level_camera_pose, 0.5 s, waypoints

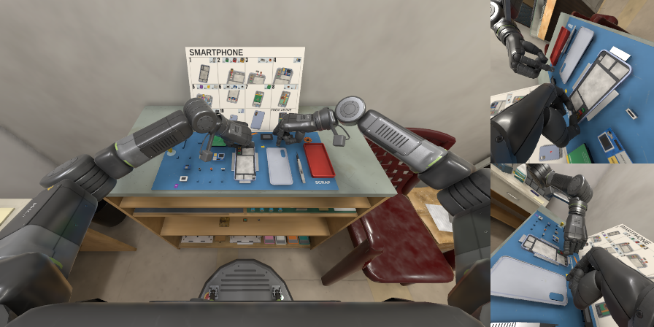R 118 428 416, -33 94 9, -91 -34 24, 0, tips 21 45 80, 17 48 125, 6 44 75, -10 40 66, -23 39 60. L -21 465 435, -4 91 42, -100 -5 0, 2, tips 18 -35 106, 19 -60 108, 6 -43 74, -9 -40 66, -21 -39 60. Base. Head 0 50. Camera 494, 0 79 61, 100 0 0
R529607354467594509409466524000t500500500i500500500m500500500r500500500l500500500 L495616359496591542400495500002t500500500i500500500m500500500r500500500l500500500 B500500500 E500500

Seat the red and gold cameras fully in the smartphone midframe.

Ri500500501m500499501 L495618359495590542400494500002m500500499 E499499
